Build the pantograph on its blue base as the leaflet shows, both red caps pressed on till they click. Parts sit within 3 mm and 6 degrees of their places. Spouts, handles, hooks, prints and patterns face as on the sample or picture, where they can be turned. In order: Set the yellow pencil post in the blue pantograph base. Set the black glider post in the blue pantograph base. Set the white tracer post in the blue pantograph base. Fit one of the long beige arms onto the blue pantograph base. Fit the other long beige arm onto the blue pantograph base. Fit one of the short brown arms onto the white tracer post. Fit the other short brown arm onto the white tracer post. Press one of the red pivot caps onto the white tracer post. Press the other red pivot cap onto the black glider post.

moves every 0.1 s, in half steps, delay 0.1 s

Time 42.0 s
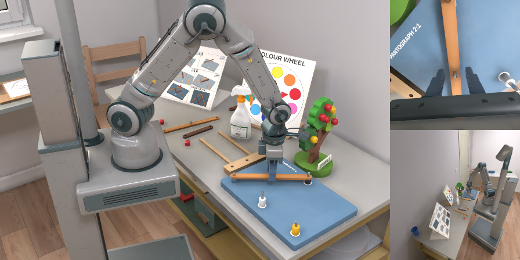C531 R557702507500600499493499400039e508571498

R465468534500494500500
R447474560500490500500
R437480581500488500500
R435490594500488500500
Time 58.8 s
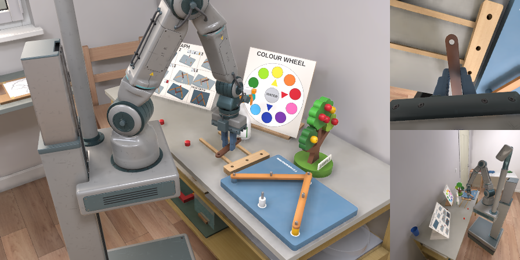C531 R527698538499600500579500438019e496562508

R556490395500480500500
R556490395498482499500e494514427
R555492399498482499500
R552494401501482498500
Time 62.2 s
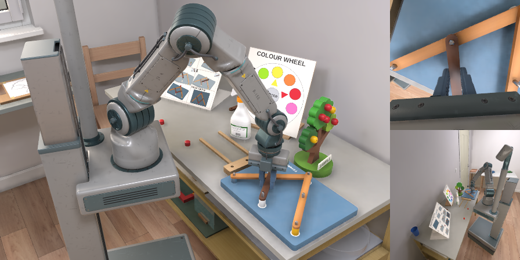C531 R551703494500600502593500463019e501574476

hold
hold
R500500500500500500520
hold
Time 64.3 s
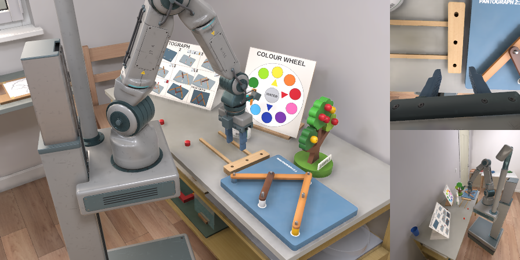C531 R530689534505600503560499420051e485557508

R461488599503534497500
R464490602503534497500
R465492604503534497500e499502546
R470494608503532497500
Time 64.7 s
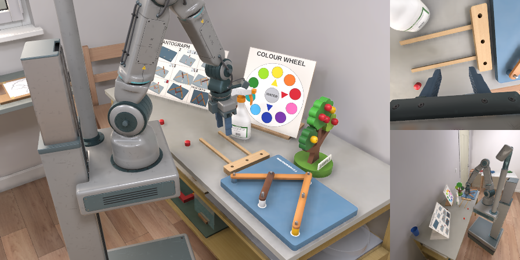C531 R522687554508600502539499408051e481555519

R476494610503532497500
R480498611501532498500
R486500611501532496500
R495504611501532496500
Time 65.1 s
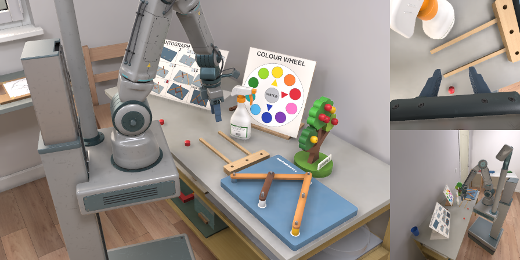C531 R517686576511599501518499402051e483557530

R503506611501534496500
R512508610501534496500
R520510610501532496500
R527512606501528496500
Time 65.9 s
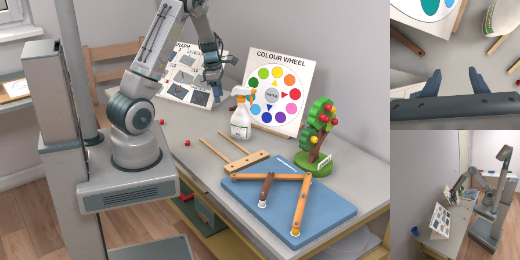C531 R523690619516599495476499403051e494573559

R542516562
R545520561
R548522558501494498500
R547522553501488496500
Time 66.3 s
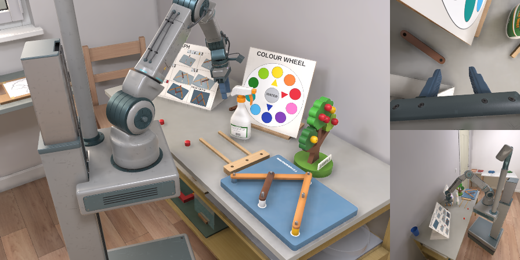C531 R532694632517598494471499404051e499583569

R545522546501482496500
R541520539501476498500
R534518533501474498500
R528514527501474498500
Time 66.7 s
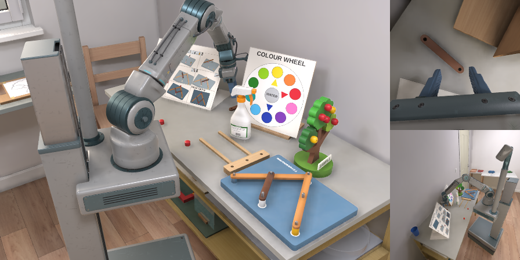C531 R541698642519598496483499402051e503593575

R523512521501474498500
R522512517500474500500
R519510514500472500500
R515510513501472498500
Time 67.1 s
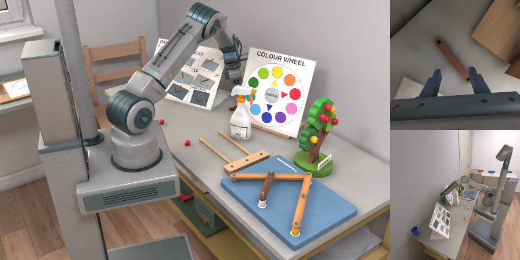C531 R546701647520598499501499400051e507599577

R515510513502472499500
R514510510502470501500
R512510508500470500500e522516490
R510510509501470498500
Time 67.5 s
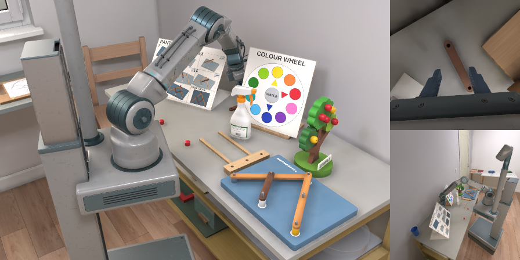C531 R549704649520598504522500402051e510602576

R508510509501470498500
R507510506500470500500
R505508506500472500500
R503506503500478500500
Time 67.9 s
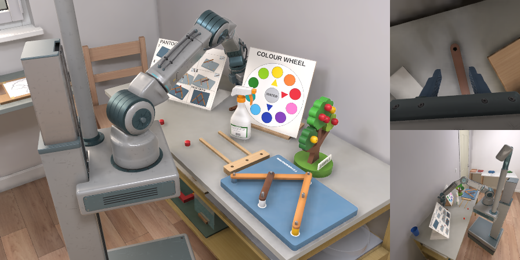C531 R551706651519598508542499409051e514605574

R501504502500484500500
R500504500500490500500
hold
R500500500
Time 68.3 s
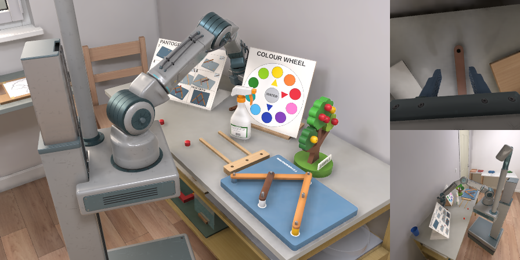C531 R551707652518598510553499415051e515606573

hold
hold
R500510500
R500520500
R500530500
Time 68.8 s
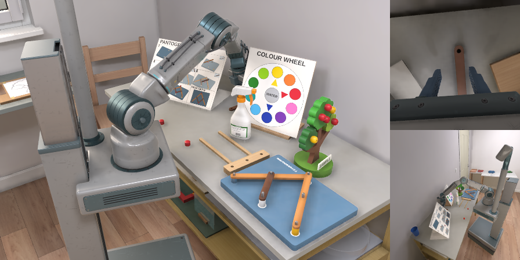C531 R551707652518598510553499415051e515606574

R501528498
R501522498
R500516500
hold
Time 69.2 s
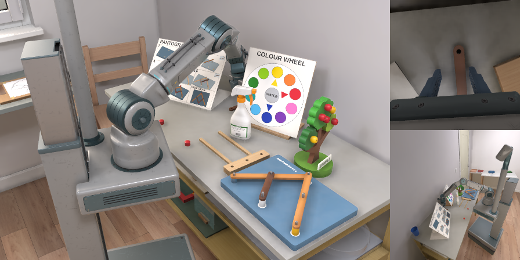C531 R551713652518598510553499415051e516609575

R500504500
hold
R500500500500500500478
hold
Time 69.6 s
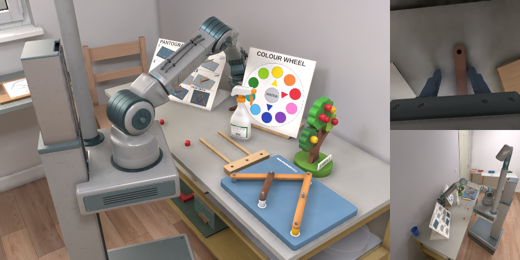C531 R551714652518598510553499415051e516610575

hold
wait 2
R501502498
R501504498500500500470
hold
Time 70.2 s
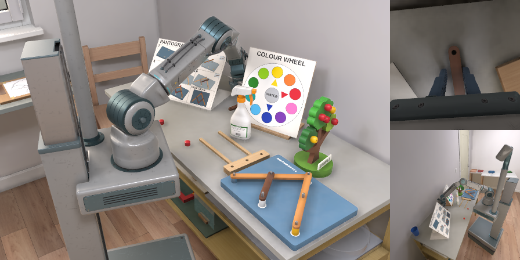C531 R551714652518598510553499415029e516610575

hold
hold
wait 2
R498488499500504500500
R496476499500508500500
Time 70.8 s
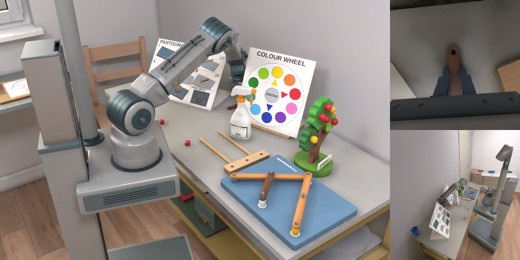C531 R551715652518598510553499415019e516610575

R493464496500518500500
R490460491500526500500
R487456488500530500500
R482458484500528500500
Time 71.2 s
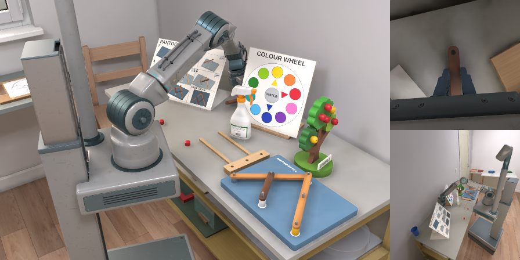C531 R550707650519598508541499409019e513605575

R476460481500528500500e480462490
R475462480500528500500
R471462477500526500500
R466464473500526500500
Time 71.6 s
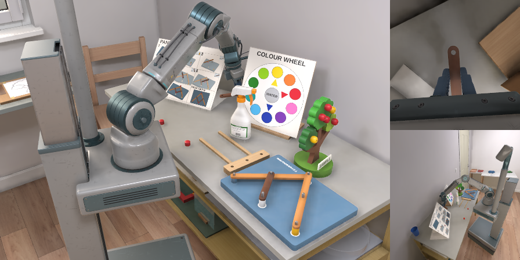C531 R545699647521598504522500402019e509597573

R459464469499524502500
R456464464499524502500
R455466460498522499500
R452468457498520499500
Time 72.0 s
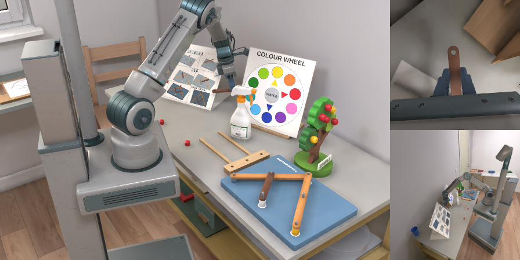C531 R537692640521598501505500400019e503588570

R449472452500518500500
R449474447499516502500
R450478444499514502500
R452482442500512500500
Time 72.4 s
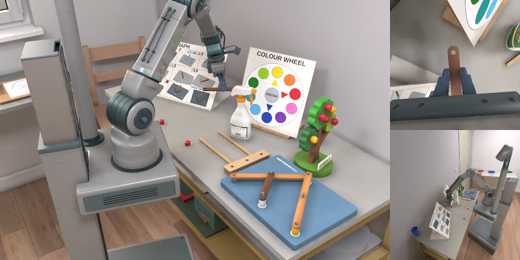C531 R527686630521598498492500400019e495577564

R453484432500510500500e469456457
R452484423500508500500
R456488410499508502500
R461492399498508501500
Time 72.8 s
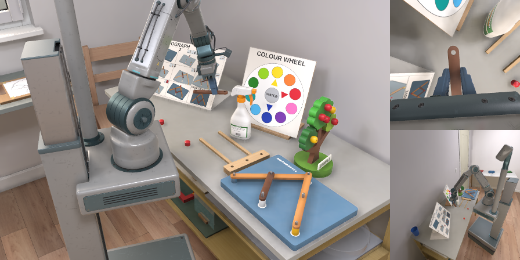C531 R517683616521598497486500401019e488568556

R472494390
R482498384500504500500
R497500382500504500500
R509502384500506500500
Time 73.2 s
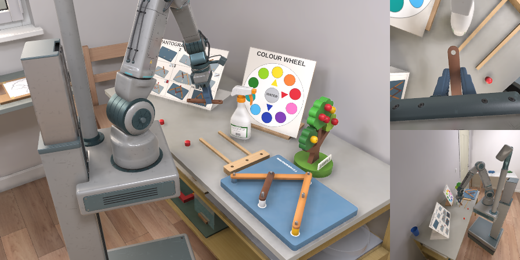C531 R512682593521598496482500402019e479559543

R521504385
R529504386498504501500
R537504388
R542504391500502500500
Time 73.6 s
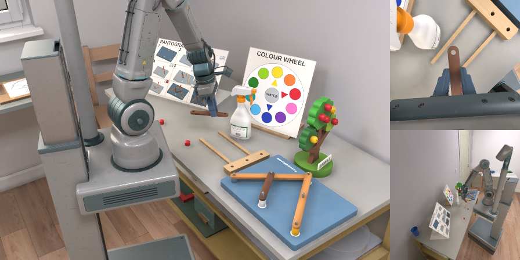C531 R517683570520598495479500402019e473555532

R548506393
R552506394
R554508395
R556508395498498499500
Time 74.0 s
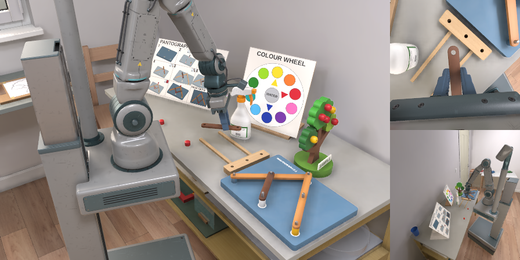C531 R526684548520598496478500402019e473554525

R555508397
R555508397498496499500
R555510397500494500500
R556512395500492500500e541514445
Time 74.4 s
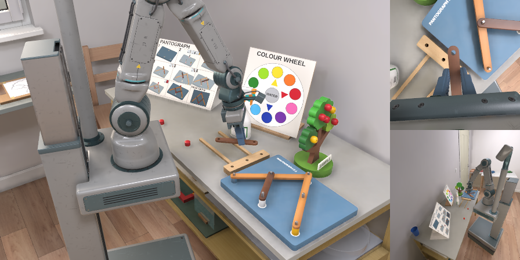C531 R537686527520598496480500402019e478555518

R557514398498492499500e543516440
R555514397498492499500e541520437
R555516399500492500500
R555516397501490498500
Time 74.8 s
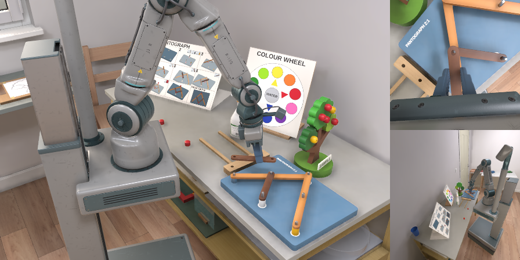C531 R549689506520598497486500401019e487558507

R554518401501492498500
R552518409498492499500
R546516422
R538512436
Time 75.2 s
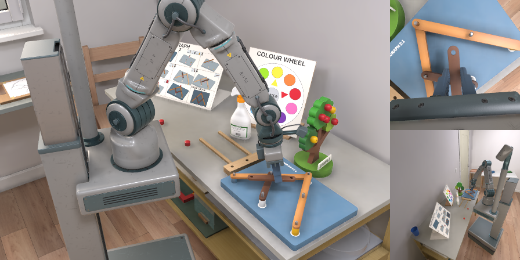C531 R560693487520598498492500400019e494564492

R525510457501500498500
R517508476
R510504488
hold
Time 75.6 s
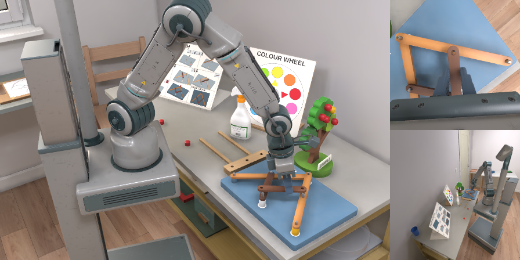C531 R565695479521598499493500400019e498568485

hold
hold
R502502501
R502506501500498500500
R504508501
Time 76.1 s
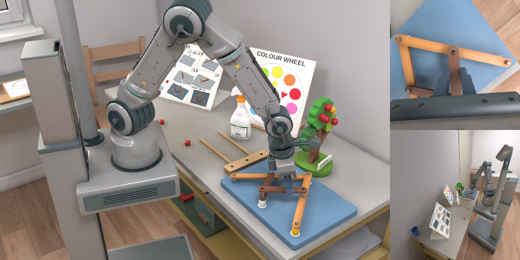C531 R565695478521598499492500400019e498569485

R502508501
R500510500
R500510500
R500510500
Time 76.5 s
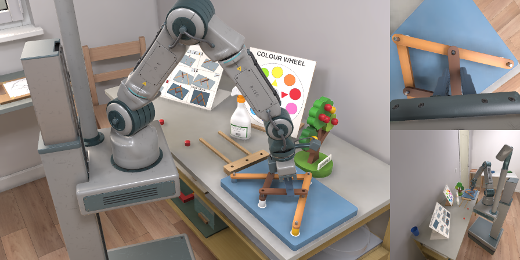C531 R565697478521598499493500400019e500570484

R500510500
R498510499
R500510500
R500510500
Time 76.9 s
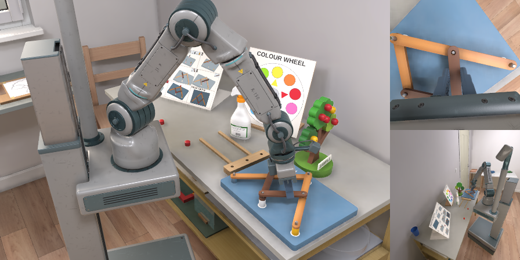C531 R565699478521598499493500400019e501571484

R500510500
R500508500
hold
hold
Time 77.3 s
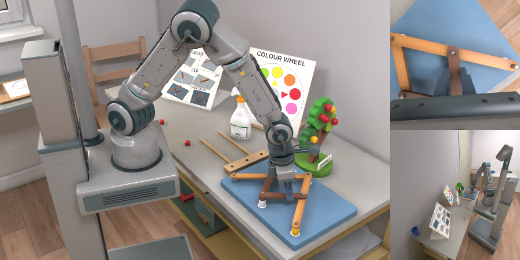C531 R565701478520598499493500400019e502572484

R500502500501500498520
hold
hold
hold
R499490502
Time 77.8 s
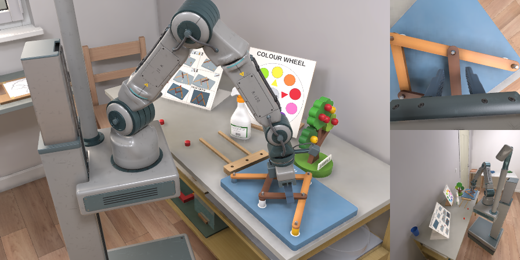C531 R565701478521598499493500400039e502572484

R499474502499500502500
R495466511
R486472527
R470486554499502502500
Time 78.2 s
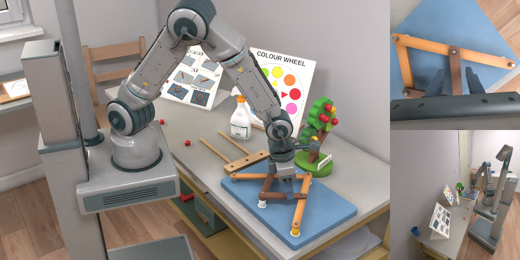C531 R565697479520598499493500400039e500569485

R457494581501502502500
R449500597501502504500
R446502605501502504500
R444502607501502504500
